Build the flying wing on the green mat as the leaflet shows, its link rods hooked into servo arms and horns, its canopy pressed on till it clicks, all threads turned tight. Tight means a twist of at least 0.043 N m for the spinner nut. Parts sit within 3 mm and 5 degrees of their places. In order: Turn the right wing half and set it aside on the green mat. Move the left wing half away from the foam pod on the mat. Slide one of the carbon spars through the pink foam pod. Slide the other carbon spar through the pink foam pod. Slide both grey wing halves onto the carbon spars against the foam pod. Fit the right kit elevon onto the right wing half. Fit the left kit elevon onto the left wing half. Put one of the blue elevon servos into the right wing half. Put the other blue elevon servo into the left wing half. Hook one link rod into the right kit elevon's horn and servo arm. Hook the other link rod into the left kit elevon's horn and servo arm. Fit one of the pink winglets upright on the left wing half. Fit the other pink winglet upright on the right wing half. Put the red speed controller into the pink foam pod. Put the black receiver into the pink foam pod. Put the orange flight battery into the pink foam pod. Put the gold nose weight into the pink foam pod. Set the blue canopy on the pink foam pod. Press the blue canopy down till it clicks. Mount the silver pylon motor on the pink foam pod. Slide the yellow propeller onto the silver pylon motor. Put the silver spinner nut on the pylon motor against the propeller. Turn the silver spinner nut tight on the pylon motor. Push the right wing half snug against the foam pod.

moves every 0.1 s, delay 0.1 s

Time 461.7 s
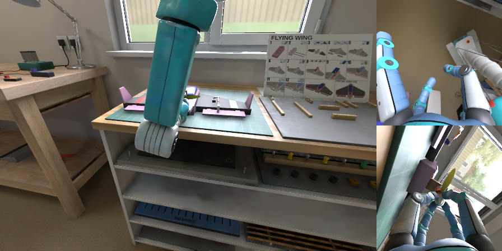C528 R491536369515496599519402493015t500485624i516500624m500514624r486500624e506470319 L401508253501600499564500577026t500520623i596500608m500481623r407500611e380431188 E464528

R500499500500500500500t500504497i493500496m500491496r507500496
Rt500506496i489500494m500486494r511500494
Ri490500495r510500495
Ri491500496m500489495r508500496
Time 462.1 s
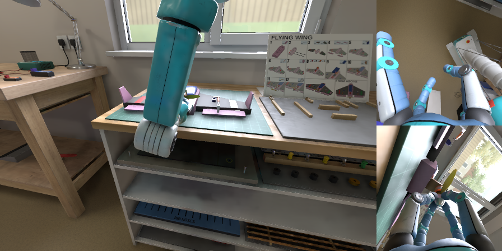C528 R491536369515496599518402493013t500487623i515500623m500513624r488500623e507470320 L401507253501600499564501577026t500520623i596500608m500481623r407500611e380431188 E464528

Rt500504498i493500497m500492496r506500497
R500499498
hold
Rm500491496
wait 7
R500499499504499523500
R500499499508498546500i493501497r507501496
R501499500509498555500
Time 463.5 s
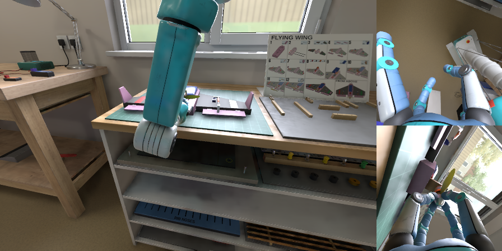C528 R491537369515496599531405491014t500487623i515500623m500514624r487500623e508471320 L401507253501600499564500577026t500520623i596500608m500481623r407500611e380431188 E464528

R500499500509498556500i492501496m500490495r508501496
R500499499509498556500t500505498i491501496m500489495r508501496
R500499500509498556500i490501495m500488494r509501495
R500499500509499556500i490501495r509501495e510509506
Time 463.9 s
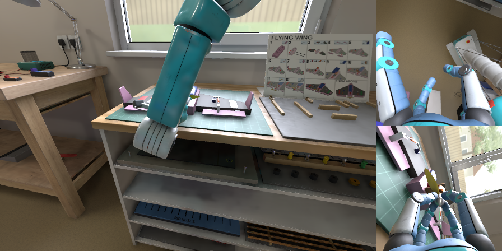C528 R491537369515496599591460485013t500487623i515500623m500513624r488500623e515474326 L401507253501600499564500577026t500520623i596500608m500481623r407500611e380431188 E464528

R500498499510499555500t500506497i490501495m500489495r509501495e502504501
R500498499510498555500i490501495r509501496e499500499
R500499500509498556500e502502501
R500499499509498556500i490501496r509501496e502502501
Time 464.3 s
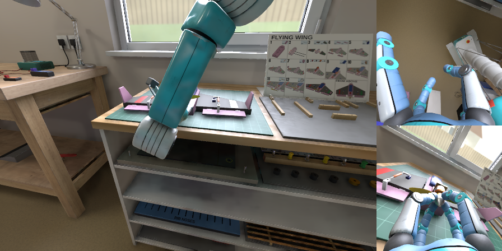C528 R490537369515496599590542488013t500487623i514500623m500513623r488500623e518476327 L401507253501600499564500577026t500520623i596500608m500481623r407500611e380431188 E464528

R501498499509498556500i490501496r509501496e501502501
R500498500509498556500i490501495r509501495
R500498500509499552500t500504498i493501496m500492496r507501496
R501498500506500533500t500501500i497500499m500497499r502500499
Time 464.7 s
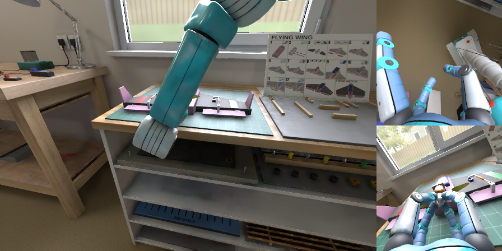C528 R490536369515496599529596500013t500487623i514500623m500513624r488500623e520477329 L401507253501600499564501577026t500520623i596500608m500481623r407500611e380431188 E464528

Rt500499500i501500500m500501500r499500500
Rt500498500i502500500m500502500r498500500
Rt500497500i503500500m500503500r497500500
Ri503500500m500503500r497500500
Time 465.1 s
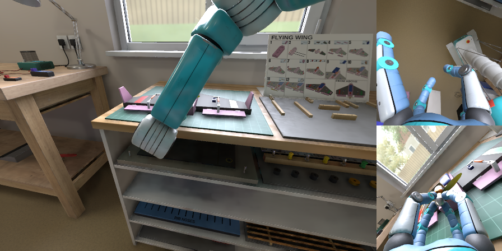C528 R490536369516496599500600504016t500485623i516500623m500515624r486500623e523480330 L401507253501600499564500577026t500520623i596500608m500481623r407500611e380431188 E464528

Ri502500500m500503500r497500500
hold
R501499499499500497500t500497500i502500500m500504500r496500500
R501499500496501477500t500496500i503500500m500504500r495500500
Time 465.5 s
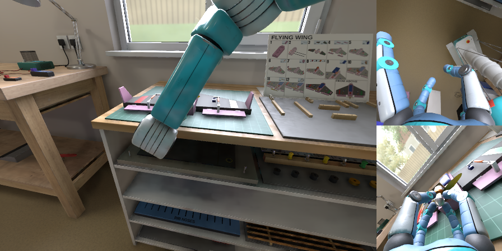C528 R490536369515496599500600504021t500483623i518500623m500518624r483500623e523480330 L401507253501600499564501577026t500520623i596500608m500481623r407500611e380431188 E464528

R502499501492502456500i503500500e483488492
R501498500491502446500t500498500
R501498499491502445500
R501499499490502445500
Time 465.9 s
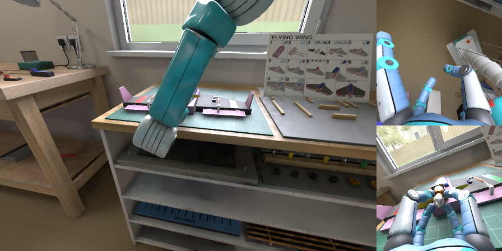C528 R491536369516496599552585495029t500479623i521500623m500521624r479500623e517476327 L401507253501600499564501577026t500520623i596500608m500481623r407500611e380431188 E464528

R501499500490502444500
R501499499490502444500m500500499
R500498499490502445500
R500498499490502445500e489496491
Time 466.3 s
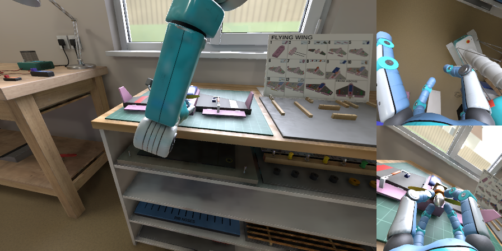C528 R491537370516496599597517485029t500479623i522500623m500521624r478500623e510472322 L401507253501600499564501577026t500520623i596500608m500481623r407500611e380431188 E464528

R501499499490501444500t500505500i496500500m500496500r504500500e495499496
R501499500490501444500i495500500r505500500e499500499
R501498500490502445500t500506500i495500500m500496500r505500500e500500500
R500498499490502445500t500506500i495500500m500495500r505500500e500500500
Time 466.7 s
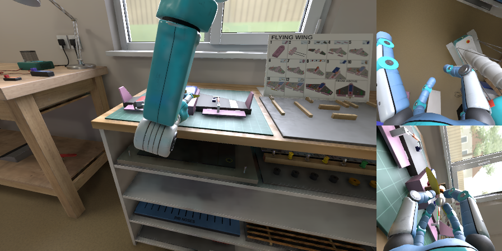C528 R491537370515496599577438485024t500482623i519500623m500519623r481500623e507470319 L401507253501600499564501577026t500520623i596500608m500481623r407500611e380431188 E464528

R500499499491501448500t500506500i495500500m500495500r505500500e500501500
R500498499495501467500t500506500i500500499m500495500r505500500
R501499499498500488500t500500499m500500499r505500500
Rm500500499r506500499
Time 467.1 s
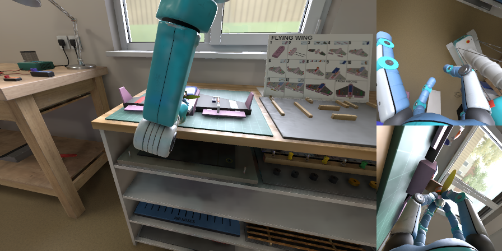C528 R491537369516496599519402493015t500488624i516500624m500516624r486500624e506471319 L401508253501600499564501577026t500520623i596500608m500481623r407500611e380431188 E464528

Rt500506497i493500498m500493497r505500497
Rt500508497i491500497m500490496r506500496
Rt500507498i491500497m500491497
Rr506500497
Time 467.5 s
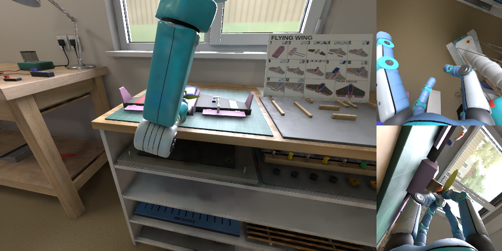C528 R491537369515496599517402493014t500489623i516500623m500516623r488500623e506470319 L401508253501600499564501577026t500520623i596500608m500481623r407500611e380431188 E464528

R500498499501500505500
R500498500505500525500m500491496
R500499500508499546500
R500499500509498555500
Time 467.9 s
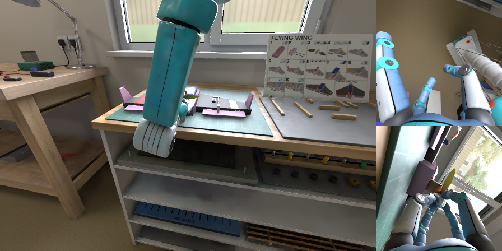C528 R491537370516496599533406491013t500489624i515500623m500515624r488500623e508471320 L401508253501600499564501577026t500520623i596500608m500481623r407500611e380431188 E464528

R499499499510498556500
R499499500510499555500t500507496i491500496m499490495r507500496
R499498500510499556500t500508496i490500496m499489495r508500496
R500498500510498556500m499488495e513510508
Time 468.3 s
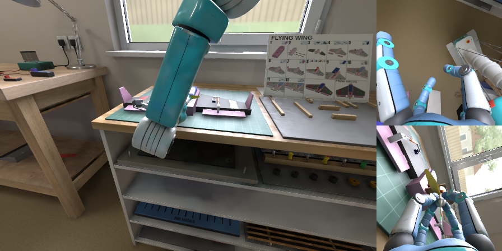C528 R490537370516496599591462484013t500489624i515500623m500515624r488500623e514475325 L401508253501600499564501577026t500520623i596500608m500481623r407500611e380431188 E464528

R500498500510498556500m499489494e505504503
R499498499510498556500i489500495m499489495e500501500
R499498499510498555500m499489494e500501500
R500498499510498555500m499489495e502501501
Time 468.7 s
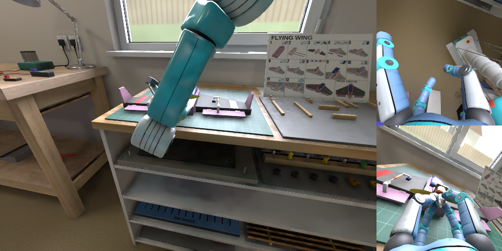C528 R490537370516496599589544488013t500489623i515500623m500515623r488500623e518477327 L401508253501600499564501577026t500520623i596500608m500481623r407500611e380431188 E464528

R501497500510499556500m499489495e502500501
R501497500509499556500m498489495
R500497499509498551500t500506498i492500497m499492497r505500498
R501498499506499531500t500502499i498500499m500498499r502500499
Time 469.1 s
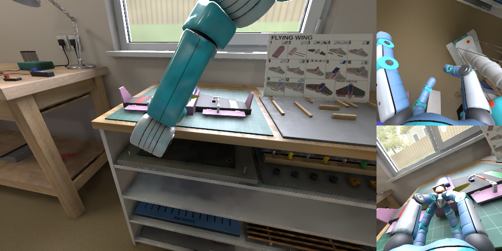C528 R490536370516496599527596499013t500489623i515500623m500515623r488500623e520477328 L401507253501600499564500577026t500520623i596500608m500481623r407500611e380431188 E464528

Rt500499500i501500500m500501500r499500500
Rt500498500i502500500m500502500r498500500
Rt500497500i503500500m500503500r497500500
Rt500496500i504500500m500504500r496500500
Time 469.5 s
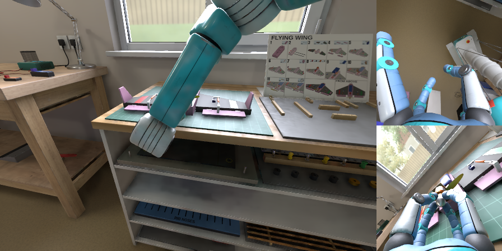C528 R490536370516496599500600504016t500487624i517500624m500517624r487500623e522479330 L401508253501600499564500577026t500520623i596500608m500481623r407500611e380431188 E464528

Ri503500500
Rt500496500i500500499m500500499
Rt500498499i499500500r498500500
Rm500498500
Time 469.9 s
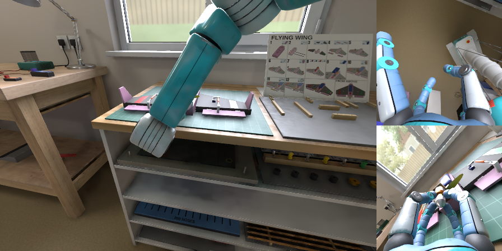C528 R490536370516496599500600504024t500483624i520500623m500520624r483500623e522479330 L401508253501600499564501577026t500520623i596500608m500481623r407500611e380431188 E464528

R500499499499500495500t500496499i503500500m500502500r496500500
R501500498495501475500t500496500r496500500
R502500496492502455500e482489491
R502499497491503446500i501500500
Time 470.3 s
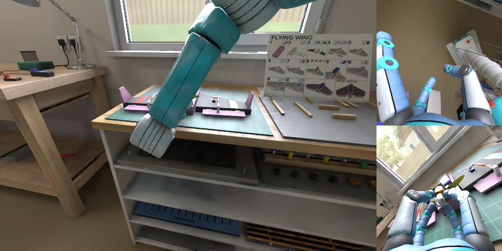C528 R490536369516496599516599501027t500479623i521500623m500520623r480500623e521478329 L401507253501600499564501577026t500520623i596500608m500481623r407500611e380431188 E464528

R501499498490503445500
R501499499490502445500
R501499499489502444500
R501499499489502444500
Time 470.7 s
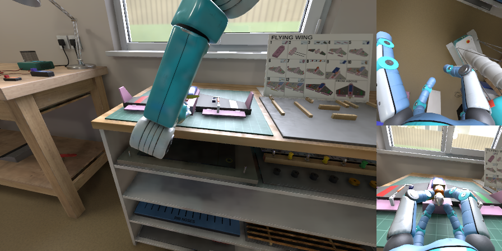C528 R490536369517495598583555488030t500478623i522500623m500521623r479500623e512474324 L401507253501600499564501577026t500520623i596500608m500481623r407500611e380431188 E464528

R500498499490502445500
R500498499490502445500e489494490
R501498500489502445500t500505500i495500500m500495500r505500500e494498495
R501499500489502445500e499499499
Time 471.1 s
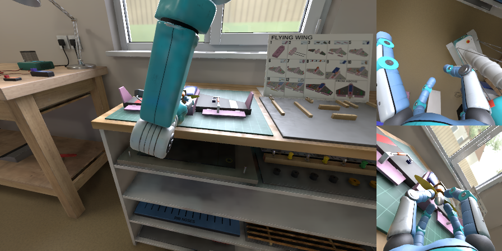C528 R490536369517495598595474482030t500478623i522500623m500521623r478500623e506471319 L401508253501600499564501577026t500520623i596500608m500481623r407500611e380431188 E464528

R501499499490502445500t500505500i495500500m500495500r505500500e500501500
R500498499490501444500t500505500i495500500m500495500r505500500e501501501
R500498499490501449500t500505500i495500500m500495500r505500500e501500501
R501498500494501470500t500505500i495500500m500495500r505500500
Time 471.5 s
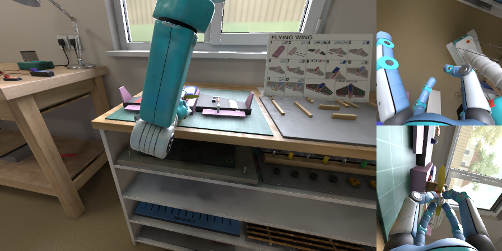C528 R490536369517495598543411488018t500484623i517500623m500516623r484500623e506471319 L401508253501600499564501577026t500520623i596500608m500481623r407500611e380431188 E464528

R501499500t500501499i498500499m500498499r502500499
Rt500504498i493500496m500492496r506500497
R500499499500500500500t500506496i489500494m500488493r509500495
hold
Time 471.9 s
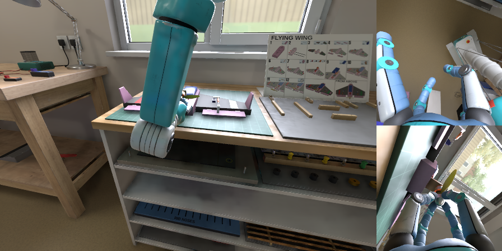C528 R490536369517496598518402493016t500486623i515500624m500515624r486500623e506470319 L401508253501600499564500577026t500520623i596500608m500481623r407500611e380431188 E464528

Rm500490495
Rt500507497i489500495m500489495r509500496
Rt500511495i483500491m500483491r515500492
Rt500513493i480500488m500480488r518500489
R501498499501500506500
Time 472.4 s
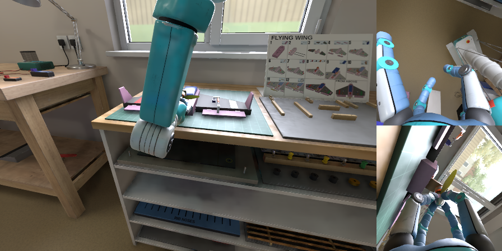C528 R490537369517496598518402493013t500487623i514500623m500514623r487500623e506470318 L401508253501600499564501577026t500520623i596500608m500481623r407500611e380431188 E464528

R501498499503500514500
R501499499504500518500r517500490
R500499500504499518500t500511494i482500490m500482490r515500491
R500498500503499518500t500508496i486500493m501486493r512500494
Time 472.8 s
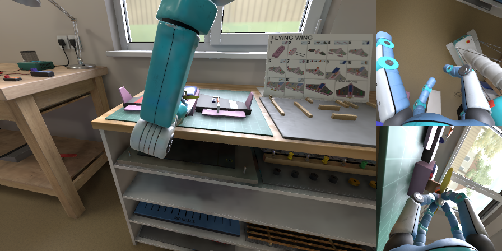C528 R490537369517495598537408489013t500488623i514500623m500514623r488500622e507471320 L401508253501600499564501577026t500520623i596500608m500481623r407500611e380431188 E464528

R500498499503499518500t500509495i485500492m501485492
R500499499504499519500t500510494i483501490m501482490r514501492
R500499499504499518500t500511494i480501489m501480489r516501491
R500498499503500514500t500512493i479501488m501479488r517501490
